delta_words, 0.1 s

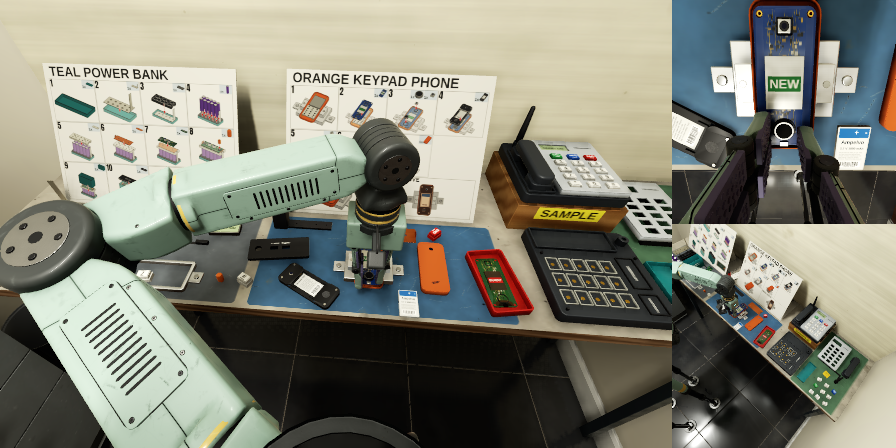R 59 473 346, 0 100 0, 100 0 -8, 23. Base. Head 4 45. Camera 1319, 0 71 70, 100 0 0

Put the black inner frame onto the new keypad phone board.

R up 2 B500500500
